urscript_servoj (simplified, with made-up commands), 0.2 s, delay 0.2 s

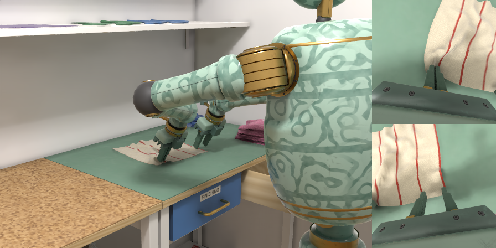R joints 72 19 -81 82 63 -86 89, 607 -72 837, 49 2 -87, 5 -100 0, 38. L joints 82 23 -98 83 68 -79 104, 605 114 824, 48 6 -88, 12 -99 0, 2. Torso joints 305. Base. Camera -570 1012 1312, 74 -63 -24, -65 -76 0
right: servoj([1.2521, 0.3350, -1.4197, 1.4368, 1.1069, -1.4933, 1.5572])
right: rq_move(167)
left: servoj([1.4278, 0.3968, -1.7188, 1.4562, 1.1918, -1.3758, 1.8085])
left: rq_move(250)
set_torso([0.305])
set_base([0.000, 0.000, 0.0000])

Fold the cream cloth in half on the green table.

right: servoj([1.2394, 0.3253, -1.4234, 1.4095, 1.0827, -1.4634, 1.5412])
left: rq_move(246)
set_base([0.000, 0.000, 0.0004])
